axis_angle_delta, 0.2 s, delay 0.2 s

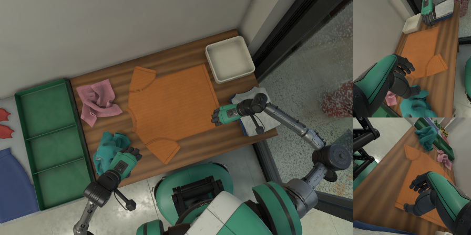R 417 -207 88, -1 -1 -100, 6 100 -1, 44, tips 15 17 124, 21 76 125, 4 77 125, -12 77 122, -27 79 109. L 355 214 241, 0 0 -100, -65 76 0, 44, tips 15 -17 124, 21 -76 125, 4 -76 125, -12 -77 122, -27 -79 109. Base. Camera 330 50 1164, 16 -5 -99, -30 -95 0

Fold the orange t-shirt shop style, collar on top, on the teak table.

right position: -0.1 0.0 -1.7; rotation: 0.00 0.06 1.00 0.5; gripper: 4.5; thumb: 0.0 0.0 0.0; index: 0.0 0.0 0.0; middle: 0.0 0.0 0.0; ring: 0.0 0.0 0.0; little: 0.0 0.0 0.0
left position: -1.1 -5.5 -7.2; rotation: -0.03 0.02 -1.00 16.2; gripper: 4.4; thumb: 0.0 0.0 0.0; index: 0.0 0.0 0.0; middle: 0.0 0.0 0.0; ring: 0.0 0.0 0.0; little: 0.0 0.0 0.0
base: 0.0 0.0 0.0
